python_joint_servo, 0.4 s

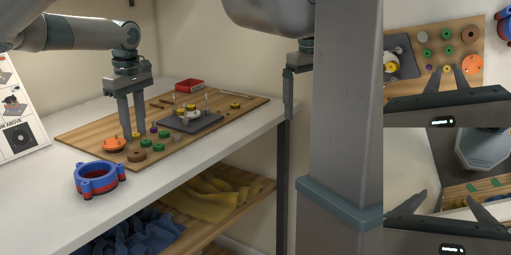R joints 6 38 -22 121 39 -107 36, 415 -316 32, 0 0 -100, 0 100 0, 128. L joints 61 31 -91 96 63 -77 90, 561 144 27, 0 0 -100, -38 92 0, 37. Torso joints 804. Base. Camera -481 466 486, 83 -39 -39, -45 -89 -7
right.servo_j([0.098, 0.666, -0.378, 2.112, 0.687, -1.861, 0.634])
right.gripper.move(0.128)
left.servo_j([1.072, 0.546, -1.586, 1.673, 1.104, -1.348, 1.574])
left.gripper.move(0.037)
torso.move(0.804)
base.move(0.000, 0.000, 0.000)

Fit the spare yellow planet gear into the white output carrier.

left.servo_j([1.069, 0.545, -1.584, 1.662, 1.113, -1.344, 1.563])
left.gripper.move(0.019)
